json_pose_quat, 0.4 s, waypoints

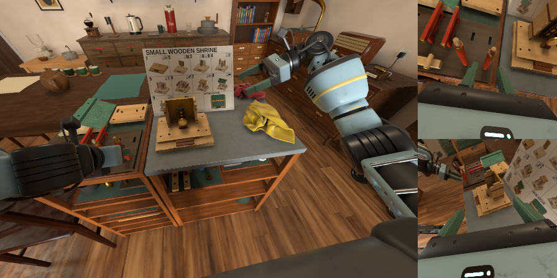R 657 -218 1027, 14 88 -45, 99 -16 -1, 110. L 531 217 892, 71 0 -71, 0 -100 0, 41. Base. Head -10 46. Camera 217 -14 1234, 68 -12 -72, -17 -98 0
{"right": {"position": [0.657, -0.218, 1.027], "rotation": [0.345, -0.649, -0.549, -0.397], "gripper": 0.110}, "left": {"position": [0.531, 0.217, 0.892], "rotation": [0.001, -0.924, 0.000, -0.383], "gripper": 0.041}, "base": [0.000, 0.000, 0.000], "head": [-0.175, 0.803]}

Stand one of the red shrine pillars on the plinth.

{"left": {"position": [0.536, 0.217, 0.890], "rotation": [0.001, -0.924, -0.002, -0.383], "gripper": 0.038}}
